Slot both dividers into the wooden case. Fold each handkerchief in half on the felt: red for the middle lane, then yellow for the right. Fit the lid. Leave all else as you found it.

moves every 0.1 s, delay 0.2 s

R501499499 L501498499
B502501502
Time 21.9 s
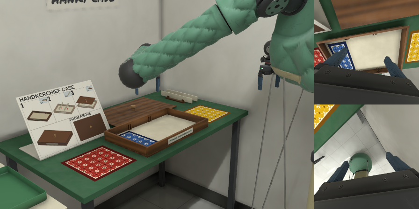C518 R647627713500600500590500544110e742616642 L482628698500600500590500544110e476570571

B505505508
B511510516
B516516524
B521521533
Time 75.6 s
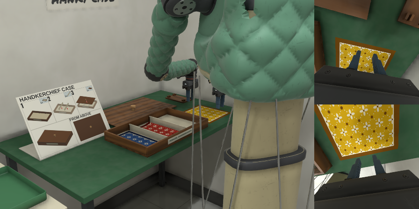C518 R586661733500600500565500576035e688601658 L546661768500600500565500576035e495585653

R499509499 L499509499
R499520499 L500520499
R499528499 L500527498500501500500
R499527499501500500500 L500526499
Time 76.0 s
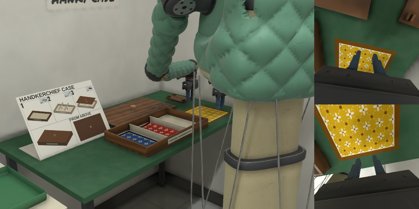C518 R586664733500600500565500576035e688601658 L546664768500600500565500576035e496585653

R499523498 L499523499
R499517498 L500517498
R499509499 L500508498
L499502498
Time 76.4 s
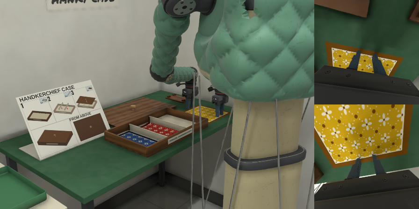C518 R586674733500600500565500576035e685604656 L546674768500600500566500575035e501586653

hold
hold
hold
R500500499500501499492 L499500498500500500492
hold
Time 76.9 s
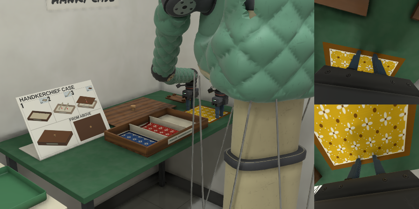C518 R586676733500600500565500576035e685604655 L546676768500600500566500575035e503586653

R500500499500500500500
L499500498500500500504
hold
hold
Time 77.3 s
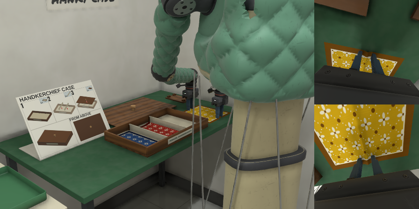C518 R586676733500600500566500575027e684605655 L546676768500600500566500575027e503586653

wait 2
R500500499500500500490 L499500498500500500490
R500500499500500500490 L499500498500500500490
R500500499500500499490 L499500498500499500490
R500500499500500499496 L499500498500499500490
hold
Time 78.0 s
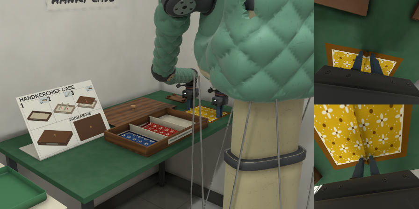C518 R586676733500600500566500575017e684604655 L546676768500600500566500575018e503586654

hold
hold
hold
R500500499501500500493 L499500498500500500494
R500500499501500500493 L499500498500500500494
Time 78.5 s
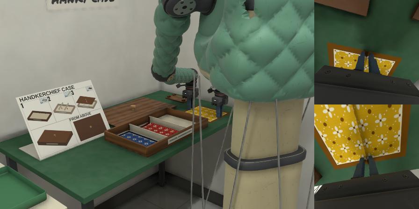C518 R586676733500600500566500575014e684604656 L546676768500600500566500575013e503586654

R500500499500500500495 L499500498500500500495
hold
hold
hold
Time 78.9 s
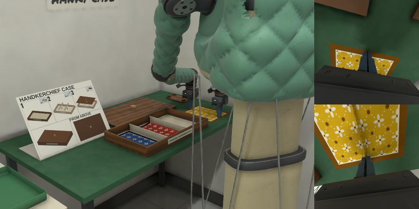C518 R586676733500600500566500575002e684604655 L546676768500600500566500575002e503586654

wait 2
R500491499 L499491498
R500481499 L499481498
R500471499 L499471499
R499466498 L499466498e492491506
R499465498 L499464498e492489507
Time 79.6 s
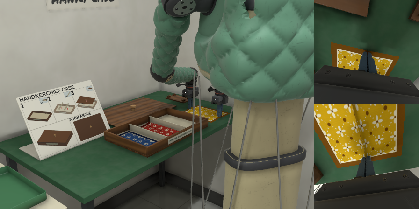C518 R586673734500600500566500575002e685604656 L546674768500600500566500575002e501586653

R500467498 L499466498
R500467499 L501466499
R500467500 L500466499
R500470500 L499470499
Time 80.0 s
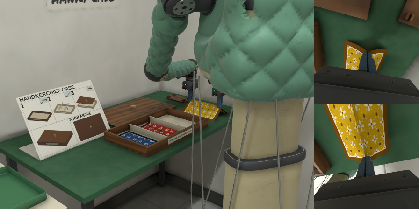C518 R586660733500600500566500575002e688601658 L546660768500600500566500575002e495585653

R498478498 L498479498
R495493493 L495493494
R490507488 L491506488
R485517482 L485517482
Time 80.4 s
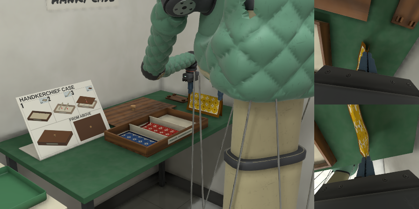C518 R586649733500600500566500575002e689599660 L546649768500600500566500575002e491583653

R481520479 L481519479
R481521478 L480521477e487510487
R481522478 L481522478
R483523480 L483523480
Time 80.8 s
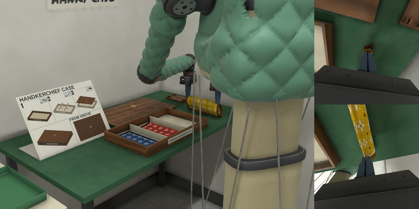C518 R581654727500600500566500575002e686602658 L541654762500600500566500575002e486588648

R485523482 L486524482
R487524484 L486524484
R489524486 L489524486
R490522489 L490522488
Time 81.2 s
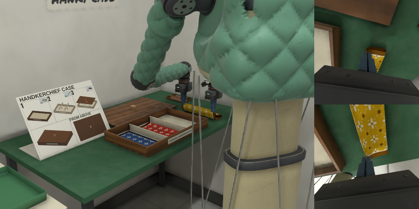C518 R575663720500600500566500575002e682607654 L535663755500600500566500575002e479593640

R491519489500500500516 L491519490500500500516
R494511493 L494511493
hold
hold
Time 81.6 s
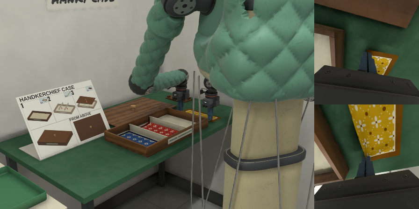C518 R570673715500600500566500575002e678610650 L530673750500600500566500575002e478597636

R501496499501500500505 L500496499501500500505
R500488498 L499488498
R498478498500500500503 L498478498500500500503e495493506
R497474498 L498473498e494491507
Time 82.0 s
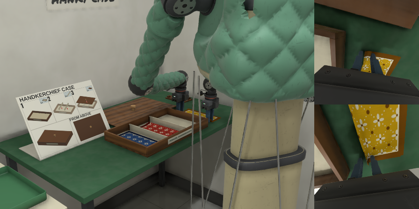C518 R569675714500600500566500575023e678610650 L529675749500600500566500575023e478597635

R498476498 L498475498
R499485498 L499485497
L499494498
hold
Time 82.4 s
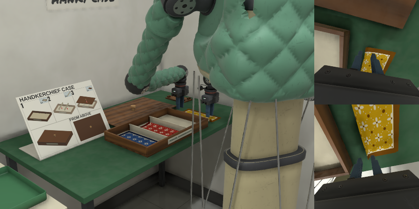C518 R569666714500600501566500575026e679609652 L529666749500600500566500575026e473595635

hold
R499505498 L499506499
R499513498 L499514499
R499518497 L500518498500500499500
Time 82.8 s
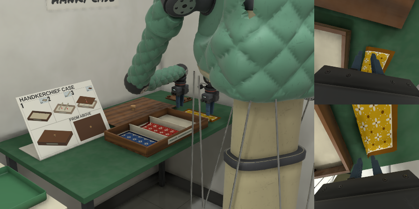C518 R569665714500600500566500575026e679609652 L529665748500600500566500575026e473595635

R499518498 L500517498
R499514499 L499514499
R500512499 L499512499
R500506499 L500506499
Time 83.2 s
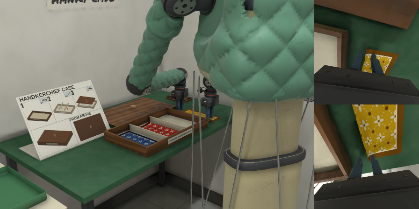C518 R568672713500600500566500576026e678610650 L529672748500600500566500575026e475597634

hold
hold
R500499499500500500487 L499498499500500500487
hold
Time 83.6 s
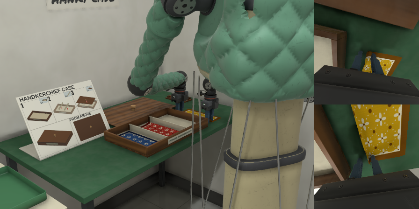C518 R569675713500600500566500576026e677611650 L529675748500600500566500575026e477597634

hold
R499498499
R499498499500501500487 L500499498500500500494
L500498498500500500494
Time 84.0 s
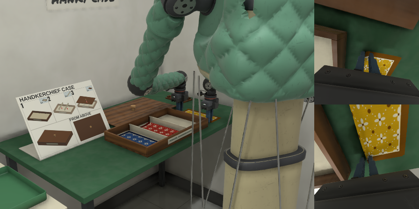C518 R569675713500600500566500576013e678611650 L529675748500600500566500575013e477597634

R500499499500500500500 L499498499500500500495
L499498499
hold
hold
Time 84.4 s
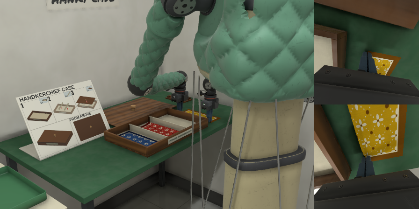C518 R568675713500600500566500575002e677611649 L529675748500600500566500575002e477597634

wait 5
R501487501 L502487500
R503475503 L504475503
R505464505 L505463505e499488513
R506460505 L505459505e497487514
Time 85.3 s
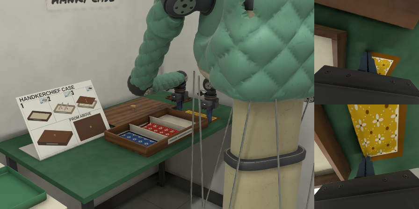C518 R569674713500600500566500575002e678611650 L529674748500600500566500575002e477597634

R503454504 L503454503e496487512
R501453501 L502453501500500500500e496488510
R499449498 L499449499e492487509
R496450494 L495450494
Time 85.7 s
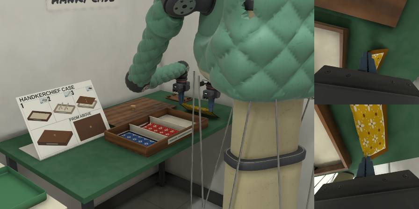C518 R571659716500600500566500575002e681607653 L531659751500600500566500575002e474594637

R488455488 L488456487
R480462481 L480462481
R473478474e480502512 L472478474
R468489470500499500500e482497517 L467489469
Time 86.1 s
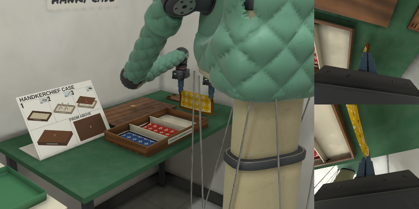C518 R569639714500600500566500575002e680605658 L529639749500600500566500575002e467590638

R467498469e480500513 L467499467
R469503471e477506504 L469503470500499500500
R480514480 L481514480
R492523491 L492523491
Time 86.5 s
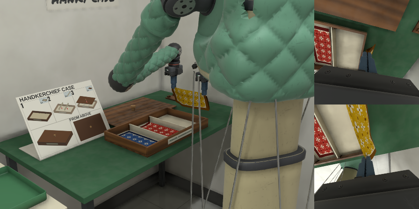C518 R557633703500600500565500576002e674605662 L517633738500600500566500575002e455591628

R499527497 L498527496
R497525495 L496524495
R492520489 L491520489500500500500e496503492
R486516482 L485517483
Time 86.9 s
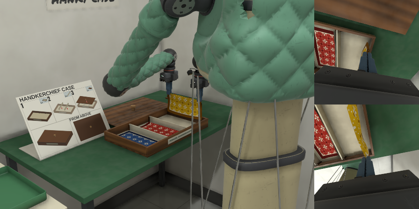C518 R552640698500600500565500576002e670608660 L512640732500600500565500576002e451594621

R482515479 L482515480
R480519477 L481519477
R482522479 L482521478
R484523480 L484522481
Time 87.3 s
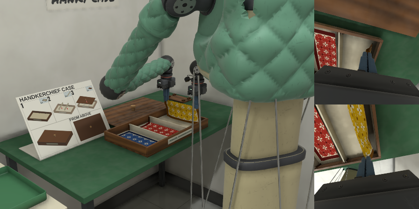C518 R547650692500600500565500576002e667611656 L507650727500600500565500576002e448596615

R486524483 L487524483
R488525485 L488525485
R490524487 L489525486
R491525488 L490525488e498503492
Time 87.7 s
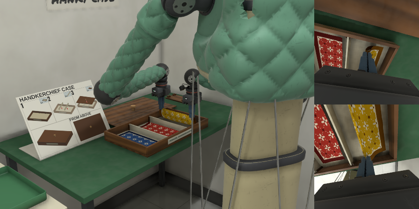C518 R540660684500600500565500576002e662616651 L500659719500600500565500576002e444599606

R492522490 L492523490
R493519491 L494519491
R497511495 L497511494
R500503498
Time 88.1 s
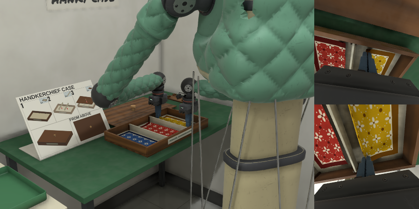C518 R536670680500600500565500576002e658618647 L496670714500600500565500576002e442600601

R501499499
L501498499
hold
hold
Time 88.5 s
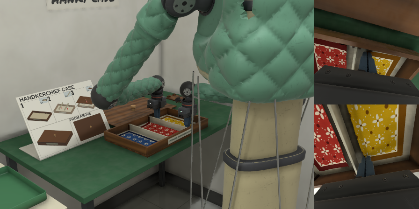C518 R535673678500600500565500576002e657619646 L495673713500600500565500576002e442601599

R501498500
L501499500
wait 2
L501498499
hold
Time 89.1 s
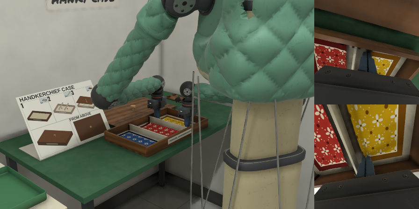C518 R535673678500600500565500576002e657619646 L495673713500600500565500576002e442601599

R501499499500500500512 L501498499500500500512
hold
hold
hold
R501492500 L501492499
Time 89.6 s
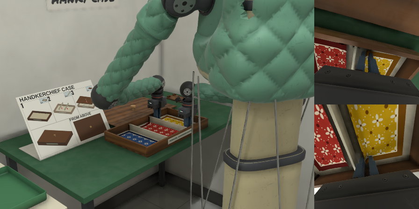C518 R535673678500600500565500576014e657619646 L495673713500600500565500576010e442601599

R501481500 L501481499
R501468500500500500512 L500468500500500500512
R500458499 L501457500
R500457499500500500509 L501457499500500500509e491489508
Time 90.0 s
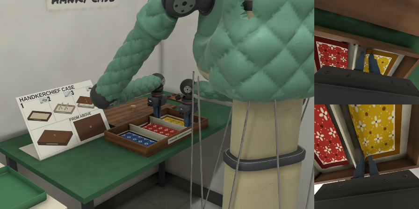C518 R535668679500600500565500576024e658619647 L495669713500600500565500576023e441601599

R501464499 L501463499
R501477499 L500477499
R501488499 L501487500
hold
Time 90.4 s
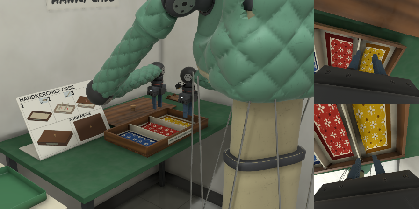C518 R535653678500600500565500576035e657617650 L495653713500600500565500576035e437597600

hold
L501499499
R504499495 L498499503
R509499488 L492499510
R516499479 L484498520
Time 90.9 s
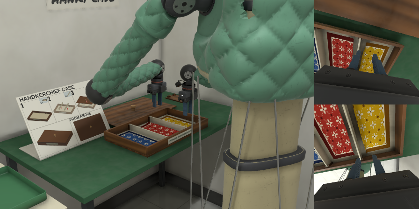C518 R535652678500600500565500576035e657617650 L495652713500600500565500576035e437596601

R523499471 L477499528
R528499465e527499486 L472498534500499501505
R530499463 L471498536
R530499462 L470498537501500500510e505486529
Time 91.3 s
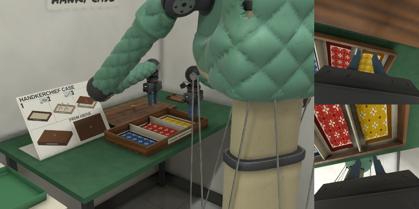C518 R541651671500600500565500576035e663618646 L489652720501600500565500576035e437594605

R530500461 L469498537501500500500e506484530
R529499463 L469497535501499500507
R527499464 L472498534
R524499469 L476498529500500501503
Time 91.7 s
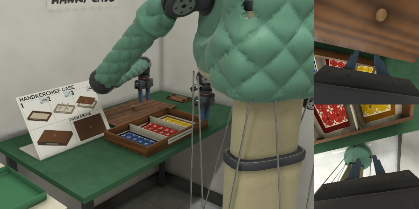C518 R555652654500600500565500576035e676617638 L475652737500600500564500576053e438589615

R518500477 L482498522
R511499485 L490498513
R505499493500500499500 L495498505501500500500
hold
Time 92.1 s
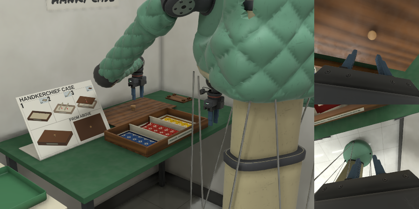C518 R563652643500600500565500576035e687614631 L465652749500600499564501577056e441584624

hold
hold
hold
L495505505
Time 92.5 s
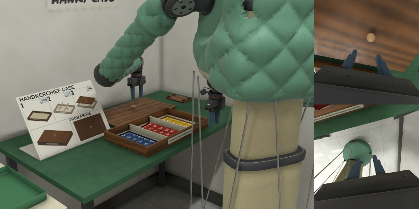C518 R564651642500600500565500576035e688614630 L465652749500600500564500577056e442584625

L489513512
L485520517500501500500
L486524517
L489527512
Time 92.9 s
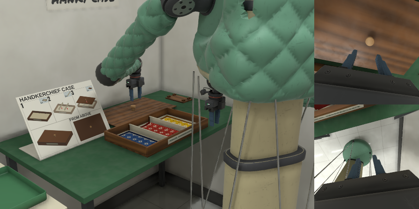C518 R564651642500600500565500576035e688614630 L462654752500600500564500577056e443583627

L495528505501501501500
L498526500
L500520499
L500511498
